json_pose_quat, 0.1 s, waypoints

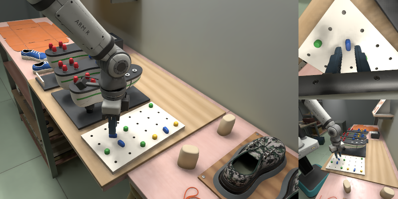R 547 118 69, -1 0 -100, 38 92 -1, 24. Camera 407 -384 558, 36 72 -59, 92 -39 9
{"arm": {"position": [0.547, 0.118, 0.069], "rotation": [0.004, -0.195, -0.981, 0.002], "gripper": 0.024}}

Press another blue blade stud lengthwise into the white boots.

{"arm": {"position": [0.546, 0.119, 0.068], "rotation": [0.004, -0.191, -0.981, 0.002]}}
